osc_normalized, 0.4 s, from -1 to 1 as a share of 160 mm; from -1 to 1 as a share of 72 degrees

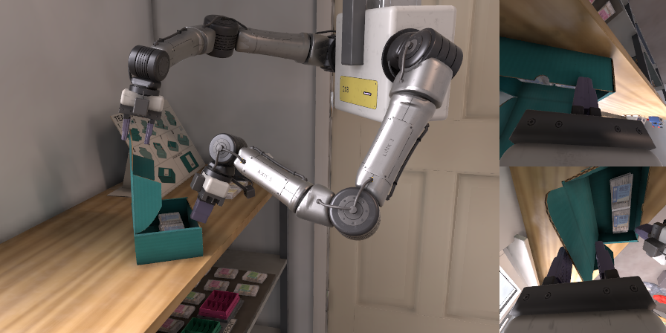R 668 14 269, 25 0 -97, -96 8 -25, 41. L 539 90 81, 44 0 -90, -1 100 0, 0. Base. Camera 689 1155 483, -24 -94 -26, -97 26 -2

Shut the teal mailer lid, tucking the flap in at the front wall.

[0.052, -0.048, 0.177, 0.045, 0.016, -0.177, -0.40, 0.000, 0.000, 0.000, 0.000, 0.000, 0.000, 1.00, 0.000, 0.000, 0.000]
